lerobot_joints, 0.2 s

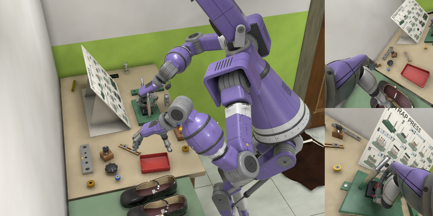R joints 92 32 -84 115 31 -77 69, 494 -9 53, 2 0 -100, 96 27 2, 5, tips 18 32 107, 18 60 108, 6 45 62, -11 43 56. L joints -1 53 69 131 79 -98 7, 312 440 228, 0 0 -100, -100 0 0, 96, tips 15 12 123, 21 -106 124, 4 -106 125, -13 -107 122. Torso joints 407. Base. Camera -36 1410 1155, 24 -77 -59, -96 -28 -3
{"right_j1.pos": 92.1, "right_j2.pos": 31.9, "right_j3.pos": -84.2, "right_j4.pos": 114.7, "right_j5.pos": 31.1, "right_j6.pos": -76.6, "right_j7.pos": 69.3, "right_grip.pos": 6, "right_thumb_x.pos": 17.6, "right_thumb_y.pos": 32.2, "right_thumb_z.pos": 106.5, "right_index_x.pos": 18.0, "right_index_y.pos": 59.6, "right_index_z.pos": 108.3, "right_middle_x.pos": 6.4, "right_middle_y.pos": 45.4, "right_middle_z.pos": 62.2, "right_ring_x.pos": -10.7, "right_ring_y.pos": 43.0, "right_ring_z.pos": 56.1, "left_j1.pos": -0.8, "left_j2.pos": 53.5, "left_j3.pos": 69.2, "left_j4.pos": 131.4, "left_j5.pos": 78.7, "left_j6.pos": -98.5, "left_j7.pos": 6.6, "left_grip.pos": 100, "left_thumb_x.pos": 15.0, "left_thumb_y.pos": 12.0, "left_thumb_z.pos": 123.1, "left_index_x.pos": 21.1, "left_index_y.pos": -105.7, "left_index_z.pos": 124.2, "left_middle_x.pos": 4.0, "left_middle_y.pos": -106.2, "left_middle_z.pos": 125.3, "left_ring_x.pos": -12.6, "left_ring_y.pos": -106.9, "left_ring_z.pos": 121.6, "t1.pos": 406.8, "forward.pos": 0.0, "left.pos": 0.0, "turn_left.pos": 0.0}

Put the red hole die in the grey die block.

{"right_j1.pos": 91.9, "right_j2.pos": 31.9, "right_j3.pos": -84.2, "right_j4.pos": 114.8, "right_j5.pos": 30.9, "right_j6.pos": -76.6, "right_j7.pos": 69.5, "right_grip.pos": 0, "right_thumb_x.pos": 17.8, "right_thumb_y.pos": 39.3, "right_thumb_z.pos": 103.1, "right_index_x.pos": 19.5, "right_index_y.pos": 50.5, "right_index_z.pos": 103.7, "right_middle_x.pos": 6.4, "right_middle_y.pos": 45.4, "right_middle_z.pos": 62.1, "right_ring_x.pos": -10.8, "right_ring_y.pos": 43.1, "right_ring_z.pos": 56.1, "left_j1.pos": -0.8, "left_j2.pos": 53.5, "left_j3.pos": 69.2, "left_j4.pos": 131.4, "left_j5.pos": 78.7, "left_j6.pos": -98.5, "left_j7.pos": 6.6, "left_grip.pos": 100, "left_thumb_x.pos": 15.0, "left_thumb_y.pos": 12.0, "left_thumb_z.pos": 123.1, "left_index_x.pos": 21.1, "left_index_y.pos": -105.6, "left_index_z.pos": 124.2, "left_middle_x.pos": 4.0, "left_middle_y.pos": -106.2, "left_middle_z.pos": 125.3, "left_ring_x.pos": -12.6, "left_ring_y.pos": -106.9, "left_ring_z.pos": 121.5, "t1.pos": 406.8, "forward.pos": 0.0, "left.pos": -0.2, "turn_left.pos": 0.0}
